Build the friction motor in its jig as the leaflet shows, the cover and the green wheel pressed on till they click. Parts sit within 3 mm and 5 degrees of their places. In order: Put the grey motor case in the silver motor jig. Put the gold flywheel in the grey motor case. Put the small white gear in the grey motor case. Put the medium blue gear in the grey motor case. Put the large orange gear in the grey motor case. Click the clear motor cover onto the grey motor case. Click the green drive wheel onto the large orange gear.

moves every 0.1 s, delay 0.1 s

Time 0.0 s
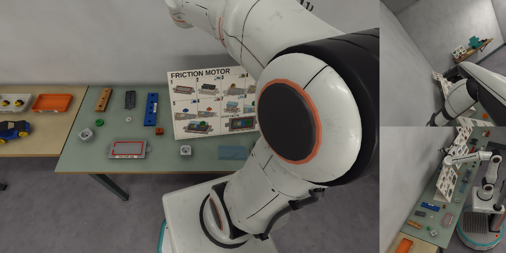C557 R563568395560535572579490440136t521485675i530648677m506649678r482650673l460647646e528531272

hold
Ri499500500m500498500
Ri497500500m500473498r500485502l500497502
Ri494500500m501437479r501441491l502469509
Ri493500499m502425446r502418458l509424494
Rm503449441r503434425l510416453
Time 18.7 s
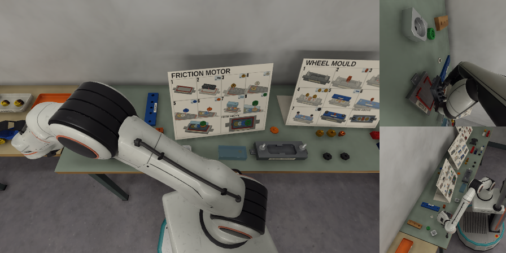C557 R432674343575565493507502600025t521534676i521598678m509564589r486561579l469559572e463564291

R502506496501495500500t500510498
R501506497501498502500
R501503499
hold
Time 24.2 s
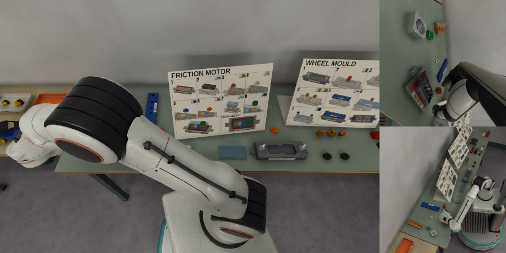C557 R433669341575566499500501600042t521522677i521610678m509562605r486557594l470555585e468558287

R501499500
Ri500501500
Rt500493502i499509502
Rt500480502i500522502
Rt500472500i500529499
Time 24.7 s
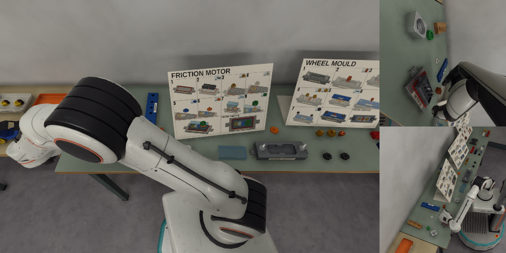C557 R433669341575566499500501600058t521513679i521623680m509562605r486557594l470555585e468558287

Rt500472497i501526496
hold
hold
Rt500498499
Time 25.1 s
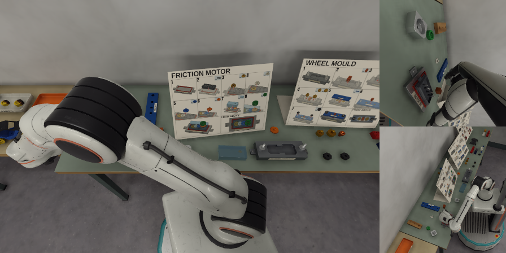C557 R433669341575566499500501600097t521486676i521648676m509562605r486557594l470555585e467558287

hold
hold
hold
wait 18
R505494501502501502500t501510502i500489502
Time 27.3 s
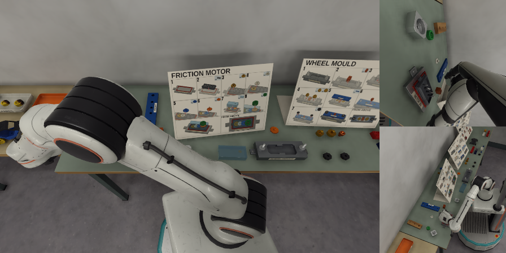C557 R433669341575566499500501600099t521485675i522648676m509562605r486557594l470555585e468558287

R509489503505503503500t501516502i500483502
R514485506507505505500t500516501i500484501
R517485507509506507500t500511500i500488500
R521483508510508509500t500511500i500488500
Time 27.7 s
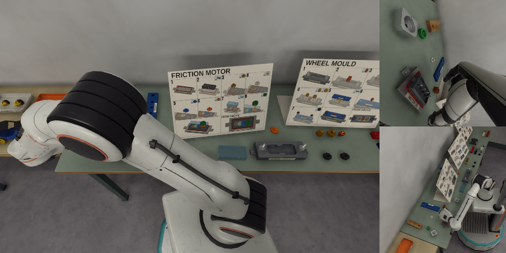C557 R436665342572569501504495600075t522500677i522631678m509562605r486557594l470555585e471554287

R526481510511509510500t500513500i500488500
R529481512511510510500t500512500i500488498
R532481513511511510500t500509499i500488490
R535481514511512509500t500508495i501488482
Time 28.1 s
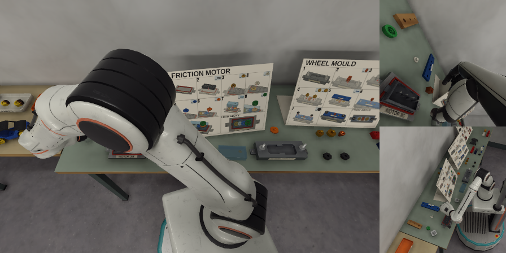C557 R446658347560580504519481596052t522515677i522615677m509562605r486557594l470555585e482546286

R539481515510513509500t500509487i502489482
R544480517509513508500t501509483i502490490
R547480518508514508500t500503491i502490497
R550480519507514507500t501505491i501494500
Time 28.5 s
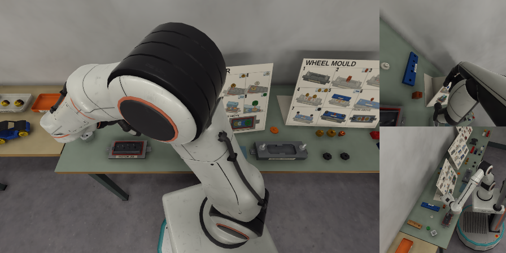C557 R462650354548587506540471587030t523528664i524598657m509562605r486557594l470555585e497538285

R550481519506513506500t501510494i500496500
R550481519506513505500t502511495
R550481519506512504500t501508499
R550481520505511504500t500498499i501497499m500500499r500500499l500500499
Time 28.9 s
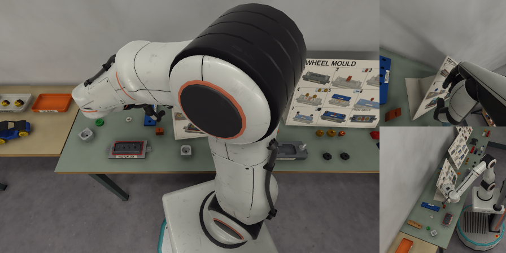C557 R483642362538592505561470573017t524538655i524592657m509562605r486557594l470555585e512533282

R550482519505510503500t500498500i500500499m499500500r499500500l500501500
R551483519505509502500i500500499r499500500
R550483518505508502500t500503499i500498499m500500499r500500499l500500499
R551483519504507502500t500504500i499500501m500500501r501500500l501500500
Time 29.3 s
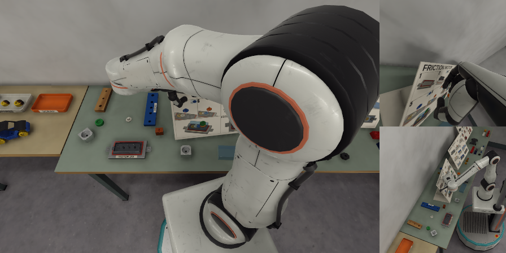C557 R504635371533594506574471561017t524538655i525591656m508562605r485557594l470556584e523532276

R551483519504505501500i500499500m501500500
R550483519505504500500i500501501m500500501r500500501
R550483518505503499500i500501500
R550484519504502498500
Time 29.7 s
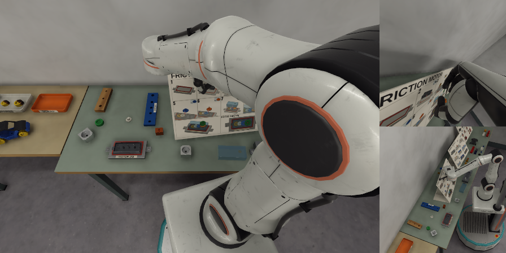C557 R526628379529595509580471553012t524542655i525590656m509562605r486557594l470556584e529531270

R550485519503500497500
R549485519503498497500
R550484520503497496500
R549485520503496495500
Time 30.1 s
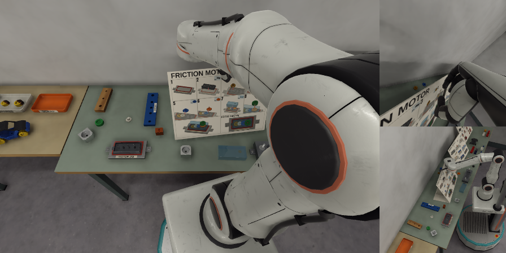C557 R548621388530595512580469552013t524542655i525591656m509562605r486557594l470556584e530531266

R548487520502495495500
R548487520502493494500
R550487521501492493500
R549488520500490493500
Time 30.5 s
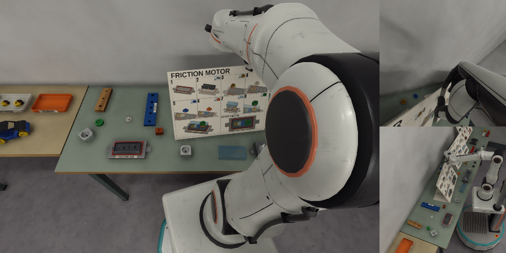C557 R572615398534593516572463559013t524542655i525591656m509562605r486557594l470556584e528531268

R549489520500488492500
R549487520500487491500
R548488521499486490500
R544492520498485490500
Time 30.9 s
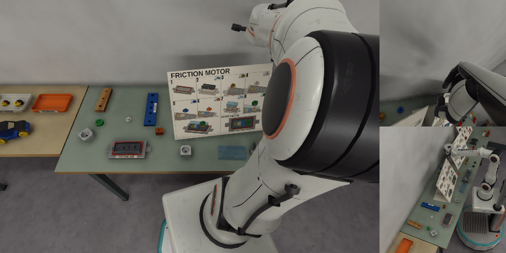C557 R591611406539590520559459570013t524542655i525591656m509562605r486557594l470556584e529531272

R537498517497484491500
R525508514496483493500
R513518511495483495500
R502526509494483498500
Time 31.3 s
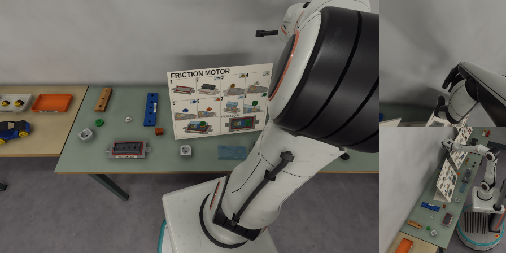C557 R608612415544586525532459585013t524542655i525591656m509562605r486557594l470556584e533532281

R495529507493482499500
R492528506493482500500
R491527506494483500500
R491527505495483501500
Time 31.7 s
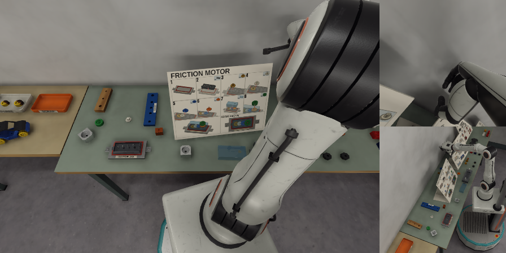C557 R606624417539588526511467594013t524542655i525591656m509562605r486557594l470556584e537533286

R492527504495482501500
R493527503496482501500
R492528504496482501500
R491528504497482501500
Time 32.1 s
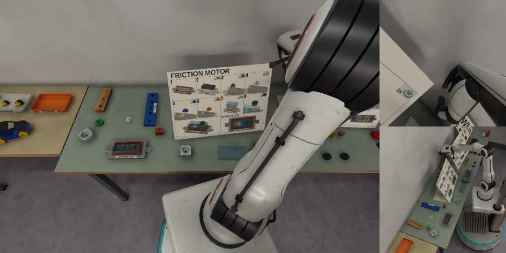C557 R602637420531591528486475596013t524542655i525591656m509562605r486557594l470556584e543535293

R490529503497481501500
R490527503498481500500
R489527503498481500500
R488526503499482499500
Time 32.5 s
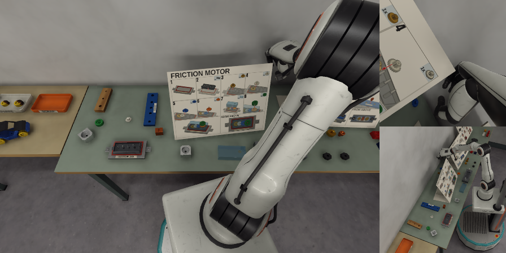C557 R597649421523592531460480589013t524542655i525591656m509562605r486557594l470556584e550540302

R488525503500482498500
R487523502500482498500
R487522502500482497500
R487520502501482496500
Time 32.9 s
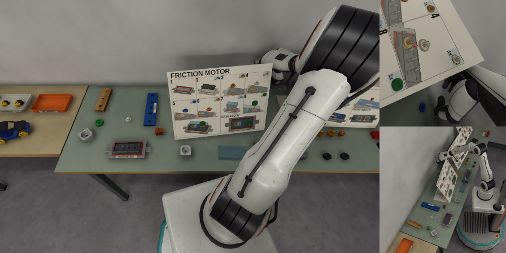C557 R591661423516592535433484573013t524542655i525591656m509562605r486557594l470556584e558547311

R486519501502482496500
R486517500502483496500
R486516500502483495500
R486515500502483494500
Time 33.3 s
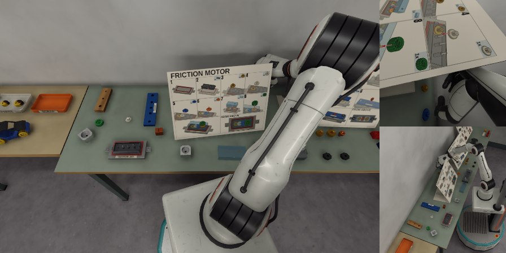C557 R585669424512590541417487554013t524542655i525591656m509562605r486557594l470556584e560551316

R486515499503484494500
R488513499503485495500
R489512499502487495500
R491510500502490495500
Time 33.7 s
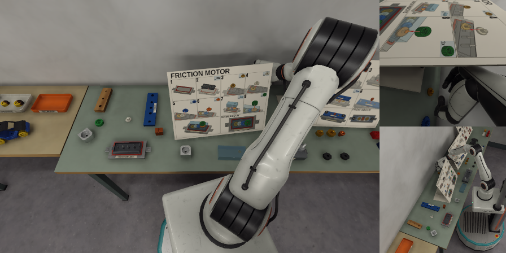C557 R579676425510588547405494531013t524542655i525591656m509562605r486557594l470556584e562555321

R492510499502492496500
R495509499501494498500
R497508499500497499500
hold
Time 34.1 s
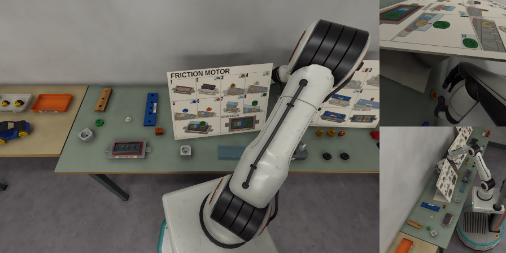C557 R576681425508586551402499518013t524542655i525591656m509562605r486557594l470556584e562558324

R499500499
hold
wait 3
R499499499
R498499499
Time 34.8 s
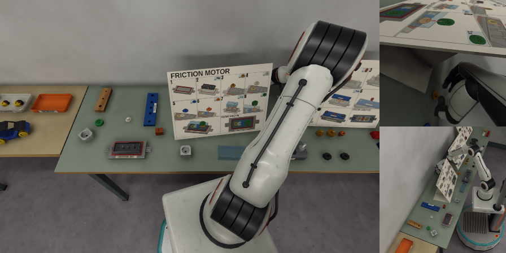C557 R576682425508586550402499518013t524542655i525591656m509562605r486557594l470556584e562558324

hold
hold
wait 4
R503504499500500499500t500505500i500495500
R506509500t500502499i500498499m500500499r500500499
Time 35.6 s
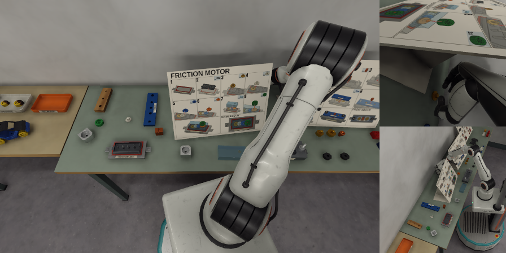C557 R576682425509586550402500518012t524542655i525591656m509562605r486557594l470556584e562558324

R504510500t500501500i500499500m500501500r499500500
R501508499i500499500m500501500r499500500
R499504499t501502499i501497499m500500499r500500498l500500499
Rt500499500i500499500m500500501r501500500l500499500
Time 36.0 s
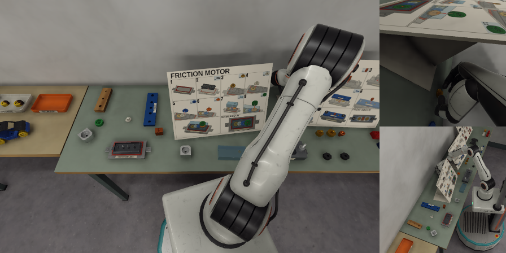C557 R577686425509586550402500518010t524545654i525589656m509562605r485557594l470556584e563560326

Rt500502500i500498500m500499500r501500500l500499500
Rt500501501m500500501r500500501l500500501
Rt500501500
Rt500501500i500498500
Rt500504500i500496500
Rt500504500i500495500
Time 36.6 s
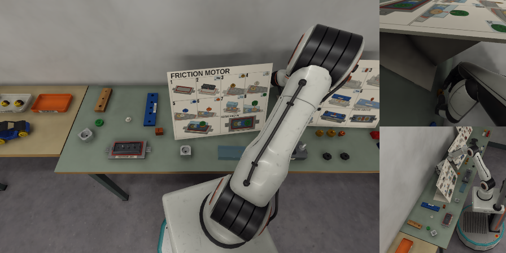C557 R577687425509586550402500518006t524546654i525586656m509562605r486557594l469555585e563560326

Rt500504500i501495500
Rt500503500i501495500
Rt500503500i501495500
Rt500499500i499500500
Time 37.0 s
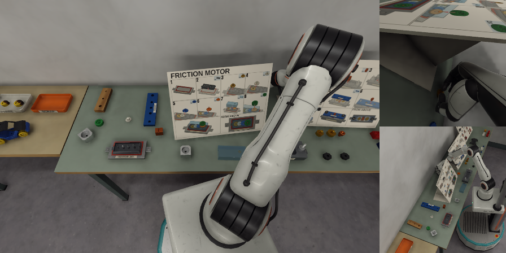C557 R577687425509586550402500518000t525551655i526581657m509562605r486557594l469555585e563560326

Rt500501498i500498498m500500499r500500499l501500499
Rt501504497i501496497m500500496r500500496l501500496
Rt501506497i501494497m500499495
Rm500500495r500500496l501501496
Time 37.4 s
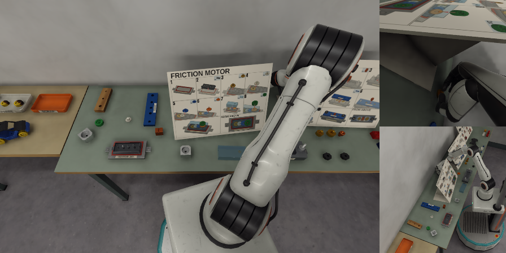C557 R577687425509586550402500518000t525551654i526580656m509562602r486557591l470556582e563560326

Rm500500495r500500496l501501496
Ri501494497m500500496r500500496
Rm500500496r500501496l500501497
R500498499m500500496r500501496l500501497
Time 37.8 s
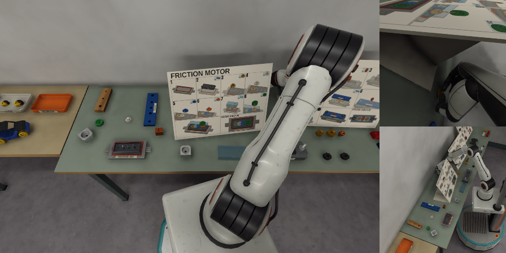C557 R577687425509586550402500518000t525551654i526580657m509562597r486557587l470557578e563560326

R501491499m500500496r500501496l500501497
R504482499500501500500m500501496r499501497l500501497
R510473500498505501500
R515467500496510502500m500502498r499502498l500501498
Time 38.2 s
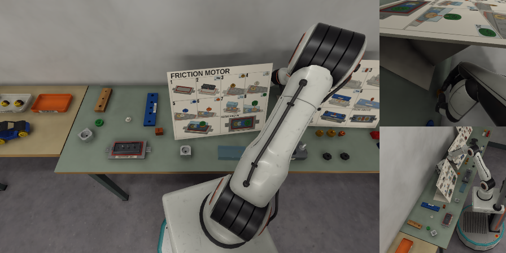C557 R578683425509586550402500518000t525551654i526580656m509562591r486558582l470558574e563559324

R519458500496513503500
R521453499496515504500
R520451498497514503500m500500499r500502499
R518450498499513502500
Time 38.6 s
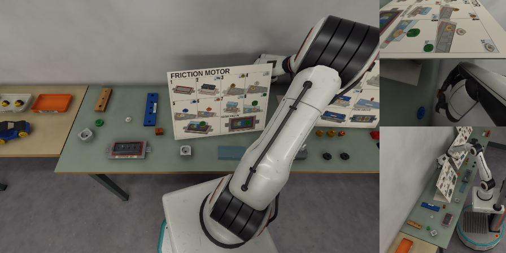C557 R586666425514589543407497536000t525551654i526580656m509564590r486560580l469559572e561552317

R516449496501511501500
R514448495502509500500
R512448493503506498500
R512448492504504497500
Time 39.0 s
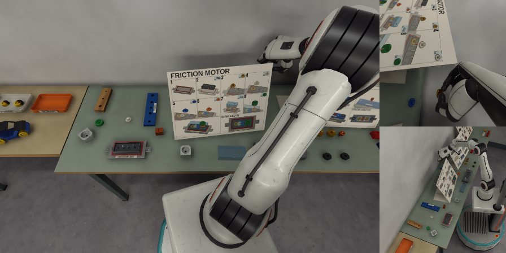C557 R594644424519589541415494552000t525551654i526580656m509564589r486561579l469559572e556545308

R512449491504504496500
R512450491505504495500
R511449490505503494500
R507451487505501494500
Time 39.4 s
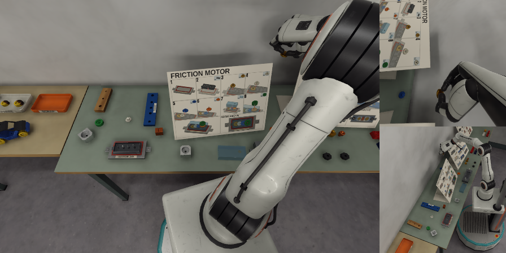C557 R600621421527585545418495557000t525551654i526580656m509564589r486561579l469559572e551539298

R491462482503496495500
R473478478499491496500
R460493478496488498500
R455506479493487500500
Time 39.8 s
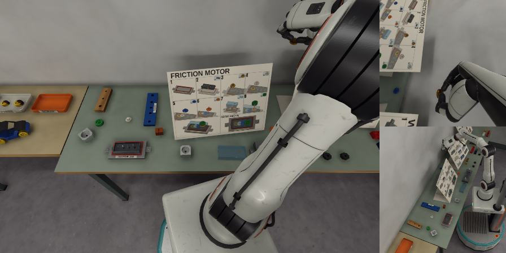C557 R597604414530581551415500552000t525551654i526580656m509564589r486561579l469559572e543534289

R453512478493485500500
R453512478493484500500
R453511478494483500500
R453512478494482500500
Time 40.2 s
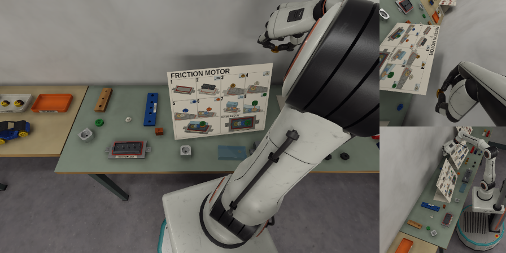C557 R577608404521585549406505533000t525551654i526580656m509564589r486561579l469559572e537533283

R452513478495481500500
R454513479495481501500
R454514479495481501500
R455514479496481501500
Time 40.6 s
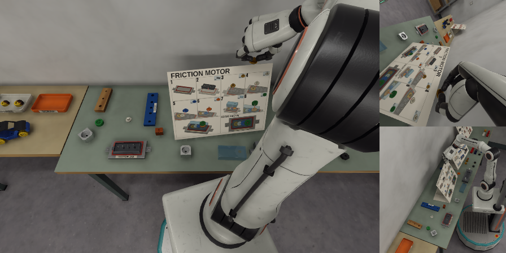C557 R556613395510587548400508506000t525551654i526580656m509564589r486561579l469559572e533532279

R455514479496481501500
R455515480496481502500
R455516480497481502500
R455517480497481502500
